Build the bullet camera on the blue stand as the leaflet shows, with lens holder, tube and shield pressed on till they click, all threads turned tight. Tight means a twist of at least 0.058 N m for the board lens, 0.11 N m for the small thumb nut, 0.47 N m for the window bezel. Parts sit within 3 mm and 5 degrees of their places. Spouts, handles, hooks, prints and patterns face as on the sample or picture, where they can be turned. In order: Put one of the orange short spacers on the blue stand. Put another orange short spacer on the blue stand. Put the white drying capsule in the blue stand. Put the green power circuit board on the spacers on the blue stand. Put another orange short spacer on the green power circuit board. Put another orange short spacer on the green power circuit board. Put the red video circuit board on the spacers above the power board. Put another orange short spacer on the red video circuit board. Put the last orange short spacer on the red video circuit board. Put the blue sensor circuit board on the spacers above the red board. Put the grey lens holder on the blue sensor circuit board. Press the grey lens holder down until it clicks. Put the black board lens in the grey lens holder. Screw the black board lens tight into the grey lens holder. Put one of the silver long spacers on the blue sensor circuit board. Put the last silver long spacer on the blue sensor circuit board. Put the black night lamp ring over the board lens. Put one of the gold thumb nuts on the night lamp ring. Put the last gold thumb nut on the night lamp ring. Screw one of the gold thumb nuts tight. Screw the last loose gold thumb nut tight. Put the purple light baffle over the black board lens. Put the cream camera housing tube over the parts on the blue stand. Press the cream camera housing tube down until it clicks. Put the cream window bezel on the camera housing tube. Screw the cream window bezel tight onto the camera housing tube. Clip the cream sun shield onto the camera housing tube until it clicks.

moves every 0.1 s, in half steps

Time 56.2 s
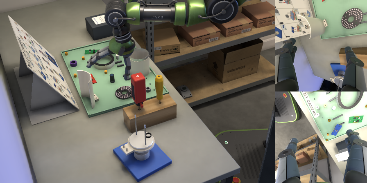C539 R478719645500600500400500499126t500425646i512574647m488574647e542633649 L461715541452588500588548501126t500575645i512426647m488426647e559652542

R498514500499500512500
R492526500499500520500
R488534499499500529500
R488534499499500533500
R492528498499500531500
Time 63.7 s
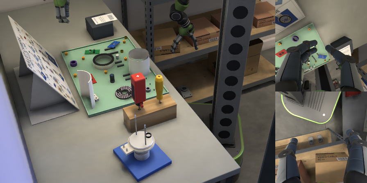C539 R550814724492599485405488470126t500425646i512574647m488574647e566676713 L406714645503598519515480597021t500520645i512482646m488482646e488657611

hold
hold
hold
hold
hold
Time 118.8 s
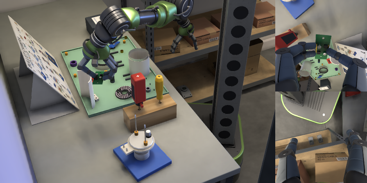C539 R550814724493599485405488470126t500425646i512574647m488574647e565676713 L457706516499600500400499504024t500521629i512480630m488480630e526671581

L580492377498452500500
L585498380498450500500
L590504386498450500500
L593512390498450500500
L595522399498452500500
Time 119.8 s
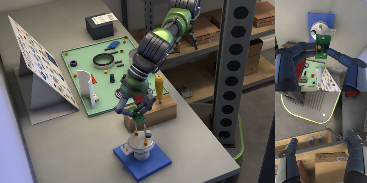C539 R550814724492599485405488470126t500425646i512574647m488574647e565676713 L487714478500600500415500447024t500521629i512480630m488480630e532667568

hold
hold
hold
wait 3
L503498505
hold
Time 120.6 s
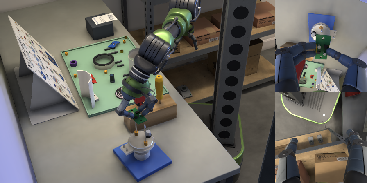C539 R550814724493599485405488470126t500425646i512574647m488574647e565676713 L488715478500600499416499446024t500521629i512480630m488480630e532667569

hold
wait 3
Lt500496498i500502500m500502500
hold
hold
L510502494500498502500
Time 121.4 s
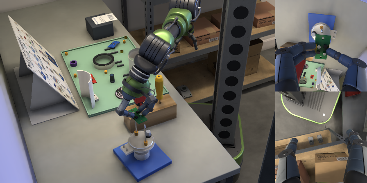C539 R550814724493599485405488470126t500425646i512574647m488574647e565676713 L488715478500600499416499446024t500520628i512480631m488480631e532667569

L517506490
L517512488499498504500
L512516493
L507524497
L504534501
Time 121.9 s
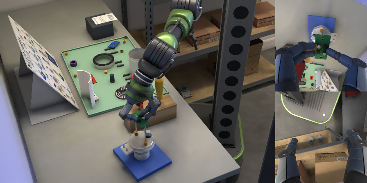C539 R550814724492599485405488470126t500425646i512574647m488574647e565676713 L490717476498600499416498446024t500520628i512480631m488480631e533667568

L503550503
L501562502498500500500
L501570502
L501570502
L501556502
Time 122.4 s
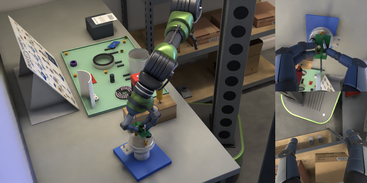C539 R550814724493599485405488470126t500425646i512574647m488574647e565676713 L490730476498600499416498446024t500520628i512480631m488480631e533667568

L501540502t500498500
L501522502t500499500i500501500m500501500
Lt500501500i500499500m500499500
Lt500502500i500497500m500497500
hold
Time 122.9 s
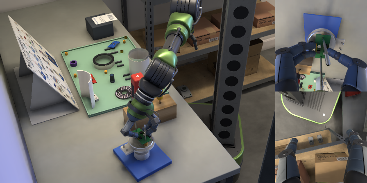C539 R550814724493599485405488470126t500425646i512574647m488574647e565676713 L490735476498600498416498446025t500521629i512480631m488479631e533667568

Lt500501500
hold
Li500498501
Li500497501m500498501
hold
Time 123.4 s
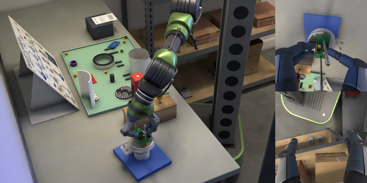C539 R550814724493599485405488470126t500425646i512574647m488574647e565676713 L490735476498600498416498446027t500522629i512478631m488478631e533667568

hold
Li500497501
hold
Lm500498500
Li500497502
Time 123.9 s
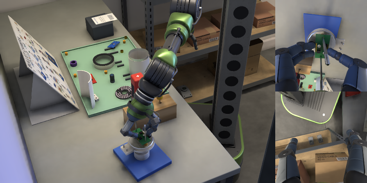C539 R550814724493599485405488470126t500425646i512574647m488574647e565676713 L490735476499600498416498446028t500522629i512477631m488477631e533667568

hold
Li500497502
L503486503i500497502
L503462503m500499501
L501432502
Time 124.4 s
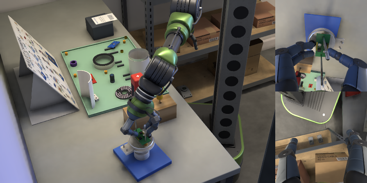C539 R550814724493599485405488470126t500425646i512574647m488574647e565676713 L490732476498600498416498446030t500522629i512475633m488476631e533667568

L500404500t500501500i500500499
L501400502i500502498m500501499
L501408502
L501434502t500501501
Lm500501500
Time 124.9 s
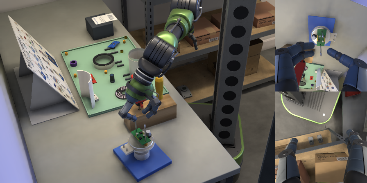C539 R550814724492599485405488470126t500425646i512574647m488574647e565676713 L490715476498600498416497446030t500523629i512476631m488476631e533668569

hold
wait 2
Lt500501500
Lt500508507i500494507m500493507
Lt500524516i500477515m500477515
Lt500541516i500465516m500465516
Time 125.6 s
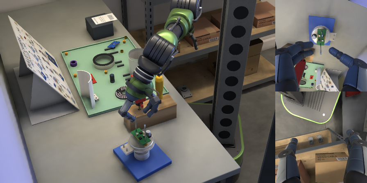C539 R550814724493599485405488470126t500425646i512574647m488574647e565676713 L490714476498600498416498446046t500533637i512469638m488469638e533667568

Lt500541509i500461509m500461509
hold
Lt500514498i500484499m500483499
Li500492499
Lm500496499
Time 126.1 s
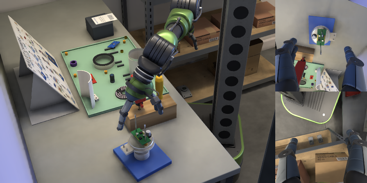C539 R550814724493599485405488470126t500425646i512574647m488574647e565676713 L490714476498600498416498446126t500575646i512427647m488426647e533667568

L501492502t500495500i500505500m500505500
L503470505500502500500t500488500i500512500m500512500
L504446511500508500500t500488500
L502420533500520500500t500489499i500510499m500510499
L504406563500532500500t500489499i500510499m500510499
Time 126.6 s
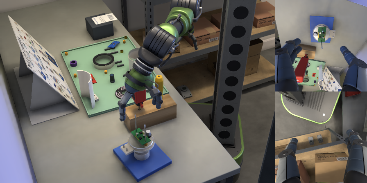C539 R550814724493599485405488470126t500425646i512574647m488574647e565676713 L490706479498600498413498451103t500561646i512440647m488440647e533667568

L502408595502542500500t500489500i500511500m500511500
L499420617502546499500t500488500i500512500m500512500
L496438631502550499500t500487500i500512500m500512500
L492452638502550499500t500488500i500512500m500512500
L491466644502552499500t500488500i500512500m500512500
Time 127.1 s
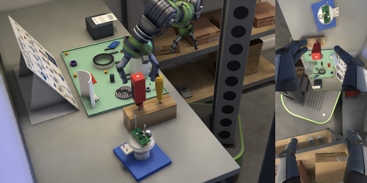C539 R550814724493599485405488470126t500425646i512574647m488574647e565676713 L489692502499600499402498481068t500542645i512458647m488458647e535671578

L486476647502552499500t500488500i500512500m500512500
L484486648502552499500t500488500i500512500m500512500
L482494648502550499500t500488500i500512500m500512500
L479500649502550499500t500488500i500512500m500512500
L478506649500552498500t500495500i500505500m500505500
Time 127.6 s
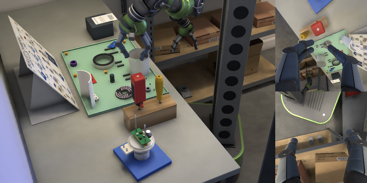C539 R550814724493599485405488470126t500425646i512574647m488574647e565676713 L486690531500600500401500516033t500525646i512475647m488475647e539675594

L476514648500552498500t500496499i500503499m500504499
L476520646502550499500t500496500i500504500m500504500
L474526646502550499500t500498500i500502500m500502500
L475532644502550499500t500495499i500504499m500504499
L473536642500550498500t500499500i500501500m500501500
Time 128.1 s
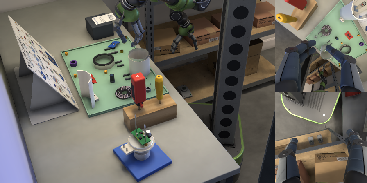C539 R550814724493599485405488470126t500425646i512574647m488574647e565676713 L480695561501600499413502550024t500520645i512479646m488479646e546677608

L474540640500550498500t500496499i500503499m500503499
L474544640500550500500t500500501i500502501m500502501
L476550638502550500500t500498500i500501500m500501500
L478554637502548500500t500501501i500499501m500499501
L479558635502548500500t500501500i500501500m500501500
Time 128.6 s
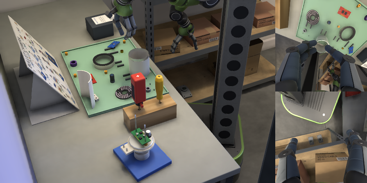C539 R550814724493599485405488470126t500425646i512574647m488574647e565676713 L475704588502600498435503576021t500519645i512480647m488480647e557676613

L479560633500548500500
L479564633500550500500i500501500m500501500
L482568631500550500500
L484570632500550500500
L486572630500550500500
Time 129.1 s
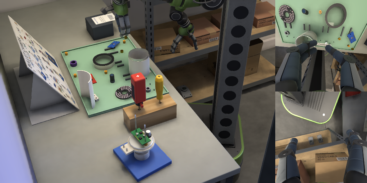C539 R550814724493599485405488470126t500425646i512574647m488574647e565676713 L471717615502600496465505594022t500520645i512481647m488481647e561675609

L488574629500550500500
L491578627502548500500
L495582626502548500500
L498584625502548500500
L502584622500550500500
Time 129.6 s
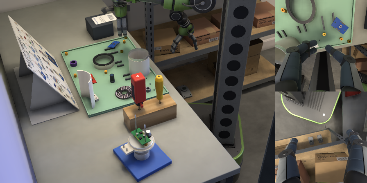C539 R550814724493599485405488470126t500425646i512574647m488574647e565676713 L469733640501600495499505600022t500520645i512481647m488481647e554676605

L506584616500548500500
L508580607500544500500
L511568587502536500500
L510552564502526500500
L506532536502516500500
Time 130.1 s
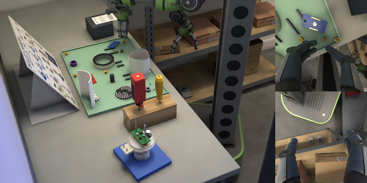C539 R550814724493599485405488470126t500425646i512574647m488574647e565676713 L471747659500600494525506597022t500520645i512481647m488481647e544677608

hold
hold
L502500500
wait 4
L500500498
L501500496
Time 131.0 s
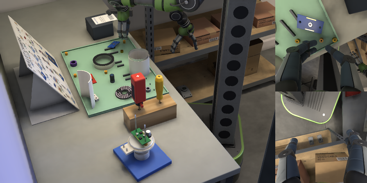C539 R550814724493599485405488470126t500425646i512574647m488574647e565676713 L471749660499600495527505596022t500520645i512481647m488481647e543677608

hold
hold
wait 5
L502514500
L502526500
L502534500
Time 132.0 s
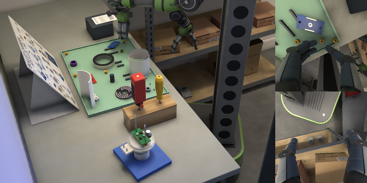C539 R550814724493599485405488470126t500425646i512574647m488574647e565676713 L471751660499600495527505596022t500520645i512481647m488481647e542677609

L502530499
L502526499
L500522498
hold
L500508500
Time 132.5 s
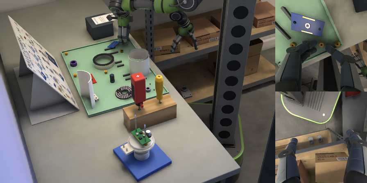C539 R550814724493599485405488470126t500425646i512574647m488574647e565676713 L471756659500600495527505596022t500520645i512481647m488481647e541677609

L502502500
hold
Lt500497500i500504500m500504500
Lt500496501i500505500m500505500
Li500505500m500505500
Lt500495500i500505500m500505500
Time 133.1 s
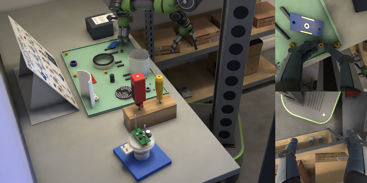C539 R550814724493599485405488470126t500425646i512574647m488574647e565676713 L471756660499600495527505596016t500518646i512484647m488485647e541676609

Lt500494500i500505500m500505500
Lt500494500i500505500m500505500
Lt500494500i500505500m500505500
Lt500498499i500501500m500505500
Lm500505500
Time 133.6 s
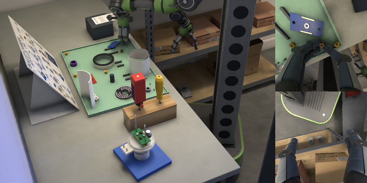C539 R550814724492599485405488470126t500425646i512574647m488574647e565676713 L471756660499600495527505596005t500513647i512489647m488492647e541676609

Lt500496498i500503498m500500499
Lm500499499
Li500503499
hold
hold
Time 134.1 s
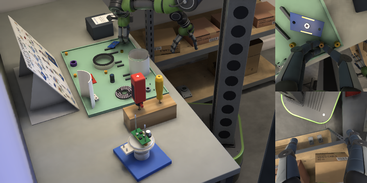C539 R550814724493599485405488470126t500425646i512574647m488574647e565676713 L471756660499600495527505596004t500512646i512489647m488493646e541677609

L500482498500498500500
L499462494500494500500
L491438475500484500500
L484422453500472500500
L477416425500462500500
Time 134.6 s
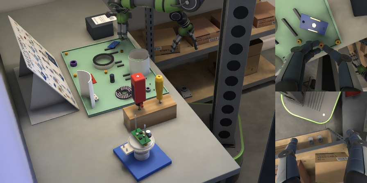C539 R550814724493599485405488470126t500425646i512574647m488574647e565676713 L469748657500600495520505598004t500512645i512488647m488493646e544677608

L471416405500456500500
L468422390498454500500
L468426382498454500500
L469432378498454500500
L470436374498454500500
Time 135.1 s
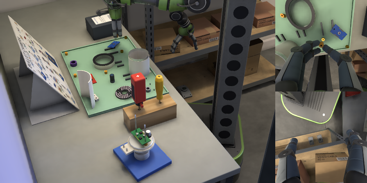C539 R550814724493599485405488470126t500425646i512574647m488574647e565676713 L463733635502600495489505599004t500512645i512488647m488493646e549677606

L472438372498454500500
L475440371498454500500
L477442369498454501500
L480444368498456501500
L484446367498456501500
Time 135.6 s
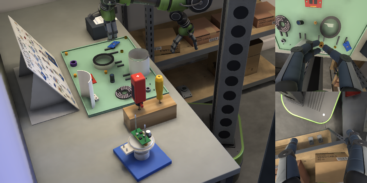C539 R550814724492599485405488470126t500425646i512574647m488574647e565676713 L458721609503600496458505591004t500512645i512488647m488493646e548677607

L486448365498454500500
L491450364498454500500
L493452363498454500500
L497454362498454500500
L499456362498454500500
